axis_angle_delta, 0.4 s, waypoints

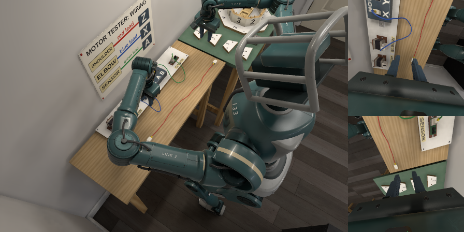R 433 -368 186, -1 -10 -99, 100 -5 0, 32. L 464 88 184, 2 4 -100, -100 5 -2, 32. Base. Camera 88 467 1007, 26 -40 -88, -85 -53 0

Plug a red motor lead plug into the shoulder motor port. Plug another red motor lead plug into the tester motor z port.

right position: -5.0 -2.1 -4.0; rotation: -1.00 0.05 -0.03 25.9
left position: -4.6 6.5 -4.0; rotation: 1.00 -0.04 -0.05 23.2
base: 0.0 0.0 0.0
